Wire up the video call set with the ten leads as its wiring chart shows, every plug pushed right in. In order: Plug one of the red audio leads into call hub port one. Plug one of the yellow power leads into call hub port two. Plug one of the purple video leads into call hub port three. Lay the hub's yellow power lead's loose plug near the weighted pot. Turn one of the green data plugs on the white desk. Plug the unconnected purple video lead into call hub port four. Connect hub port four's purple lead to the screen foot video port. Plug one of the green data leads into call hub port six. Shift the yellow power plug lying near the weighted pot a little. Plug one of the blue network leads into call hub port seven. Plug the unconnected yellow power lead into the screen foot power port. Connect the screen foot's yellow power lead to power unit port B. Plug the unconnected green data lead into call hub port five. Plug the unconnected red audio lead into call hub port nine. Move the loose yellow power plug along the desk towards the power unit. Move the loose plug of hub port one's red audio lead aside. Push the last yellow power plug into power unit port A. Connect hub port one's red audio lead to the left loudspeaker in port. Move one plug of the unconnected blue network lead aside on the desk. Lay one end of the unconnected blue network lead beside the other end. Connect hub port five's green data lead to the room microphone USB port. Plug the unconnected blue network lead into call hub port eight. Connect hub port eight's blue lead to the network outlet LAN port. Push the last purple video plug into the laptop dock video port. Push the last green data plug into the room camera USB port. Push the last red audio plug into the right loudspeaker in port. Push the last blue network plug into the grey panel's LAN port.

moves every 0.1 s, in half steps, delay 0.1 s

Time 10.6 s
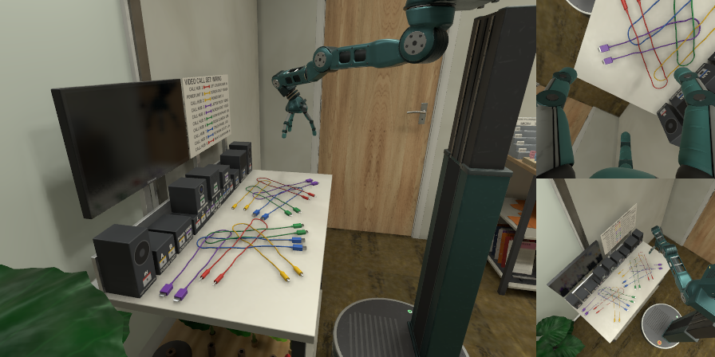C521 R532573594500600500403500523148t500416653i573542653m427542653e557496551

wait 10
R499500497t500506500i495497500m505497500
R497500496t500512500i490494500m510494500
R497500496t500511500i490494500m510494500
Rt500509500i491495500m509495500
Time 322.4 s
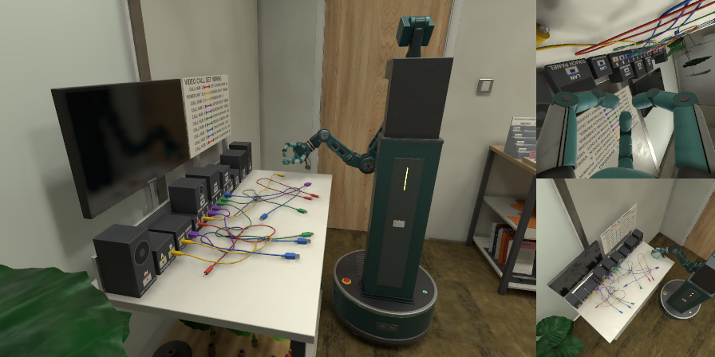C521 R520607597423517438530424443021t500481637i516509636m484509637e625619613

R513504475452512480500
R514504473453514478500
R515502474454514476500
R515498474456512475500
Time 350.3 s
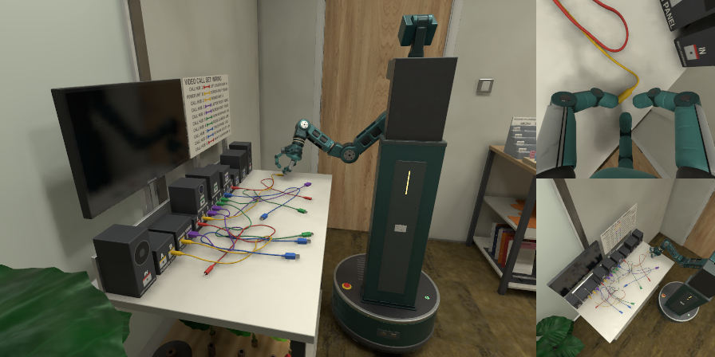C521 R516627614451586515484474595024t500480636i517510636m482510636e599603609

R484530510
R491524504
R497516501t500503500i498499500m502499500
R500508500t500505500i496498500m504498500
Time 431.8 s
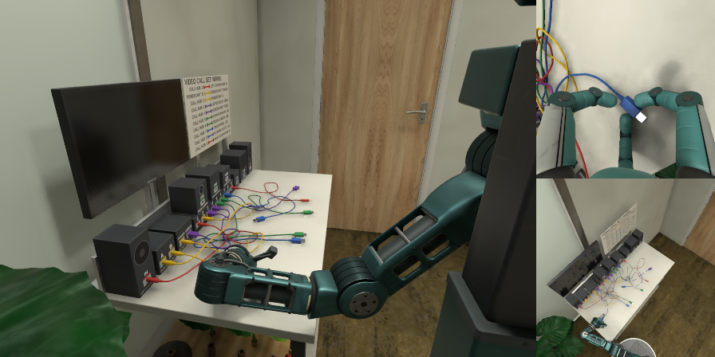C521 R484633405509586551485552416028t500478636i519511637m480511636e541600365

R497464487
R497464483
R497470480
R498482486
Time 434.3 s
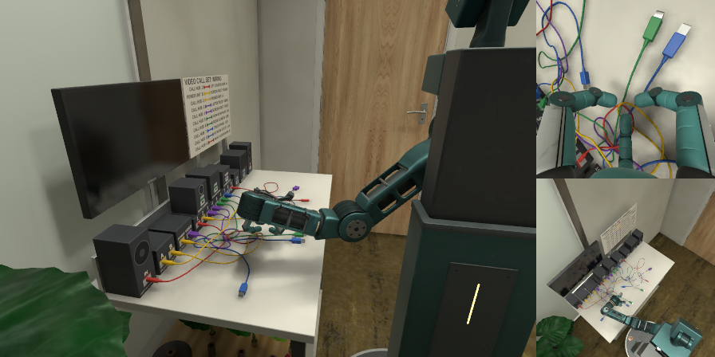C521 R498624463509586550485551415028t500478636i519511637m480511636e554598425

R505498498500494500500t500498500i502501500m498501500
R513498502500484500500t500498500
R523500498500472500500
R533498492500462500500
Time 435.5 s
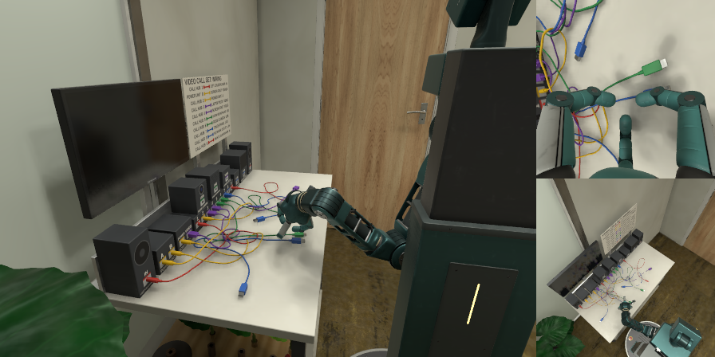C521 R515623459471586543549552429033t500476636i521512637m478512636e593622428

R539510495500452500500
R534512495500458500500
R524510497500468500500
R514506498499480502500
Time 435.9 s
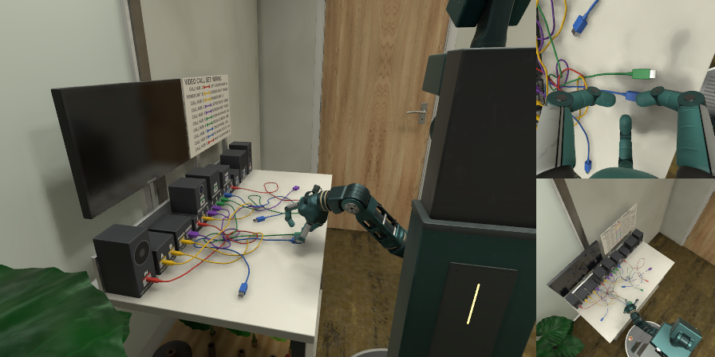C521 R523625458458586530571551452033t500476636i521512637m478512636e611625431

R507504499499490502500
hold
hold
hold
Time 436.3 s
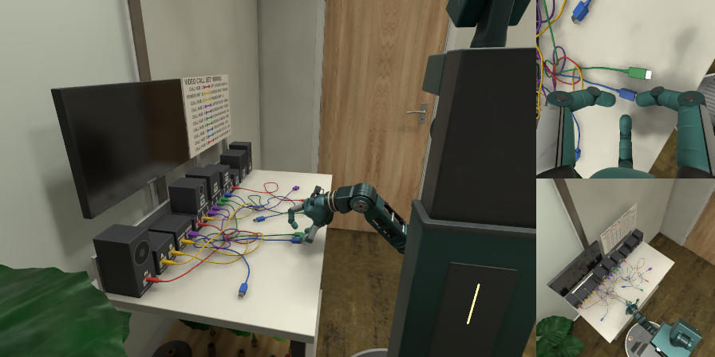C521 R525626457455585525575552459033t500476636i521512637m478512636e616626431

R493508505498502499500
R487518509498504499500
R483528511
R483532511501504498500
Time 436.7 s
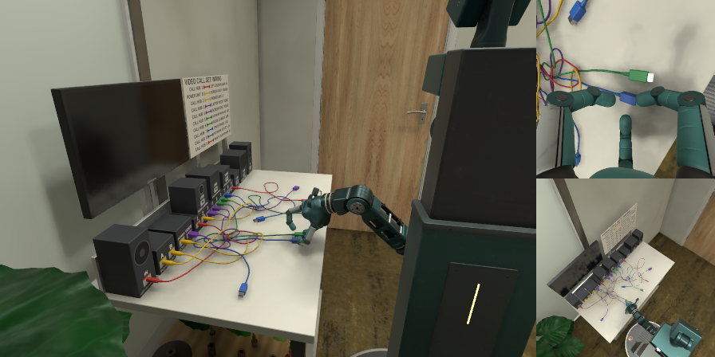C521 R523629458455586525574551457033t500476636i521512637m478512636e616626431

R490528506
R497518501t500503500i497498500m502499500
R500510500t500506500i495497500m504498500
hold
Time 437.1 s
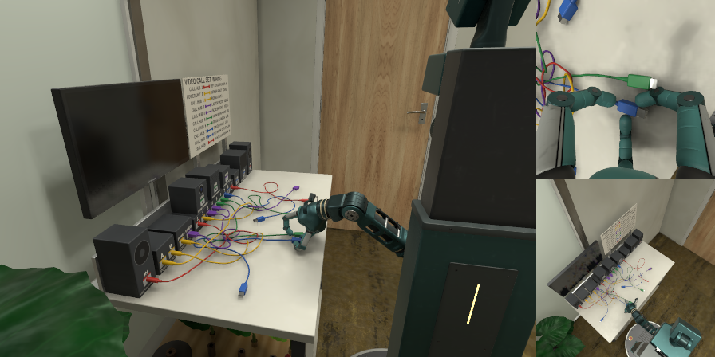C521 R521634460456586526574551456030t500477636i520511636m479512636e616626431

Rt500504500i496497500m504498500
Rt500503500i496497500m504498500
R500504500500500500500t500503500i496497500m504498500
Rt500499500i499500499m501500500
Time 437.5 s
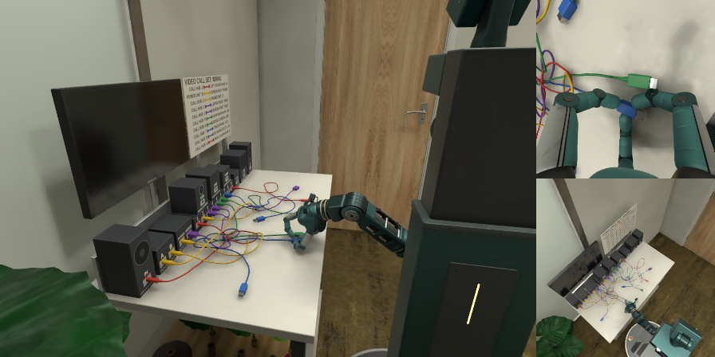C521 R521634460456586526574551456020t500483636i515509637m483510636e616626431

Rt500503497i493496495m506496496
Rt500508494i487493489m513493490
Rt500511493i484491487m517490487
R501504503t500507496i484491487
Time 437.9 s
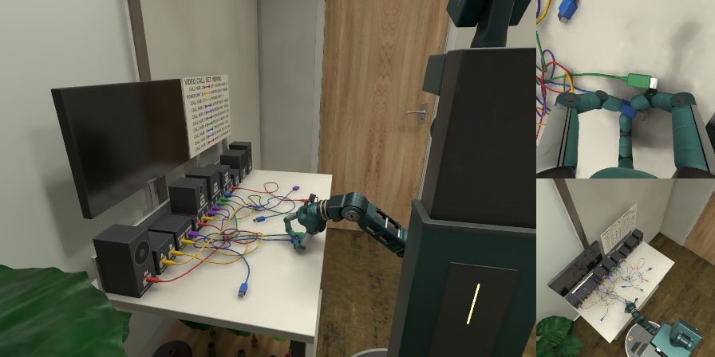C521 R521634460456586526574551456015t500488632i514508636m483510636e616626431

Rt500501501i483491487m517490486
Rt500498503
Ri483491486m517491486
R502496501t500497503i483491486m518491486
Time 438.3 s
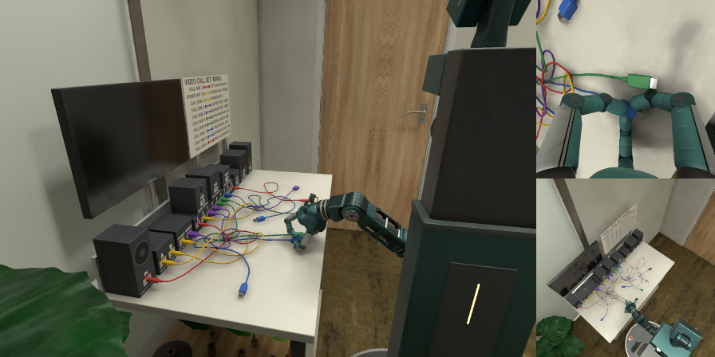C521 R521634460456586526574551456013t500492630i514508636m483510636e616626431

R502486501t500498503i483492486m518491486
R499468502500502500500i483492486m519491485
R500456504500506500500i483493486m519491484
R500460513500518500500i483493486m519491484
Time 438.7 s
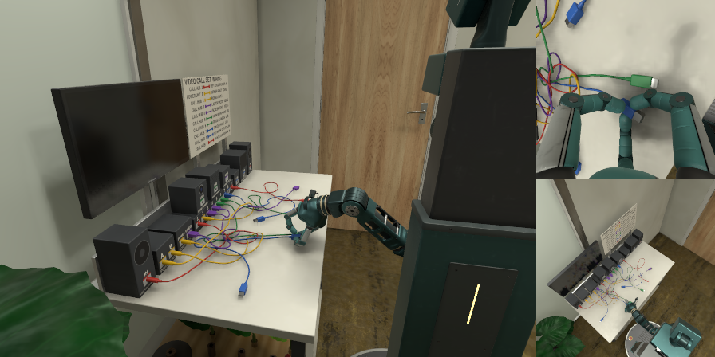C521 R521629460456586526573551455014t500490632i513508636m483510636e614626431

R501472525501532498500i483493486m519492485
R501484534501544498500i482493486m519492485
R501492538500552500500i482494486m519492484
R501494541500554500500i482494486m520492484
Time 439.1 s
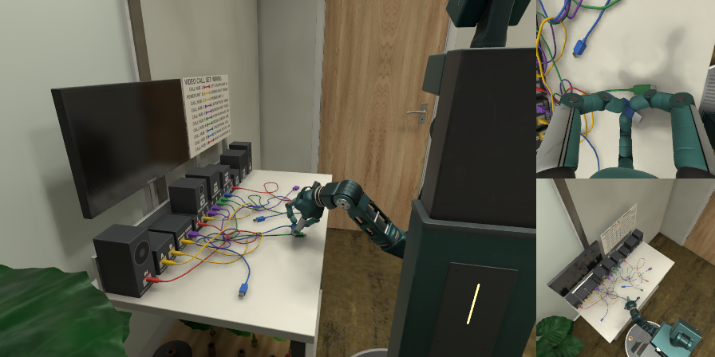C521 R521624466465586537559551437014t500490633i513508636m483510636e605625431

R503494542501554498500i482494486m520492484
R502496544501556498500t500499501i482494486m519492484
R500496545500558500500t500499502i482495486m520492484
R501494543502554501500i482495486m520492484
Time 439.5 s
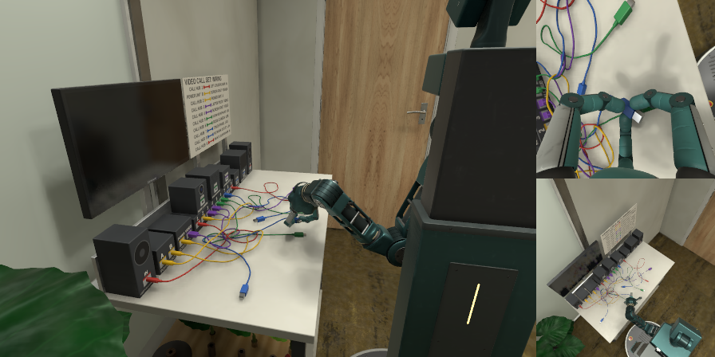C521 R522623476484586548528551418014t500490633i513508636m483510636e592622432

R501494537503548499500i482495486m520492484
R502496528501536498500i482495486m520492484
R500498518500522500500i482495486m520492484
R502500510500512500500i482495486m520492483
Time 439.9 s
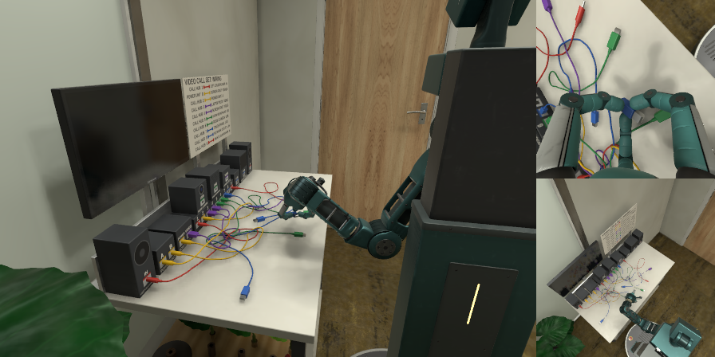C521 R523622483500586551501551414014t500489634i513508636m483510636e580617434

Ri482495486m520492483
Ri482495486m520492483
Rt500499500i482495486m520492483
Ri482495486m520493483
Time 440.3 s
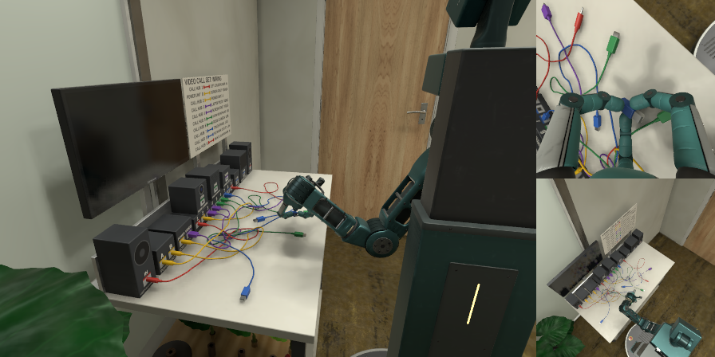C521 R523622484501586551498551414014t500489634i513508636m483510636e578616434

Rt500499501i482495486m520493483
Rt500506494i485491488m517490488 B494500500
B484500500
Rt500504496 B472500500
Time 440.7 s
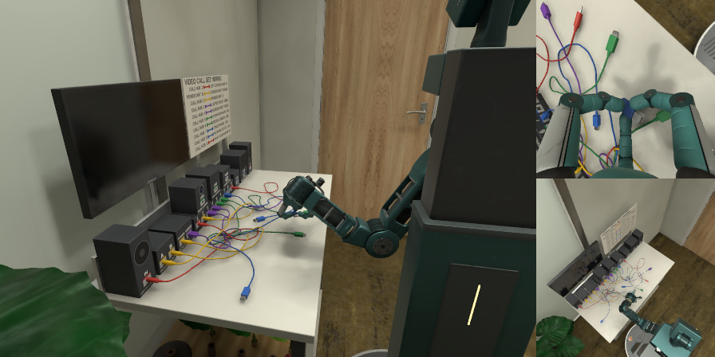C521 R523622483501586551498551414013t500491632i513508636m483510636e578616433

B462500500
B453500501
B445500501
B439500500
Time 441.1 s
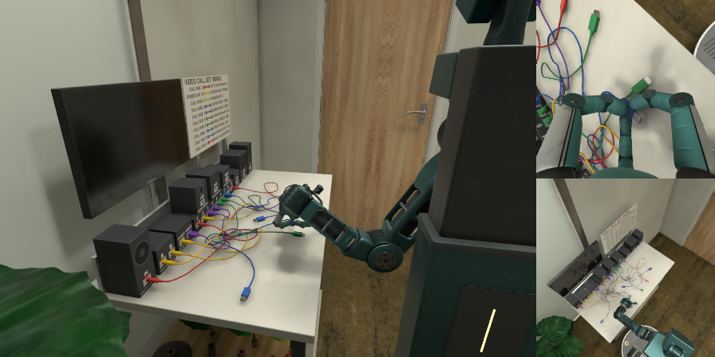C521 R519622465501586551498551414011t500493629i513507635m483510637e574616418

R499498497 B436500500
B435500501
B436500501
B439500500
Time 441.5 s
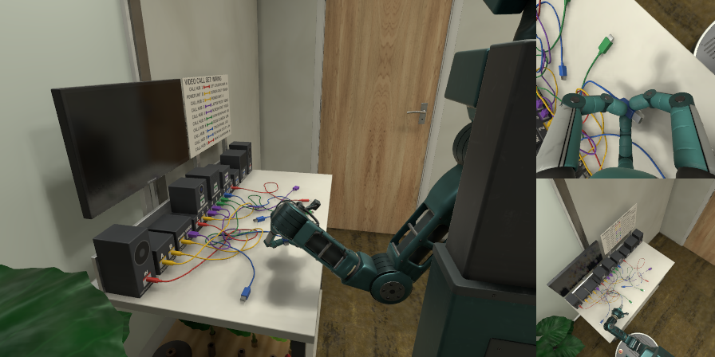C521 R512622437501586551498551414011t500493629i513507635m483510637e568616391

B444500500
B451500500
B459500501
B469500500
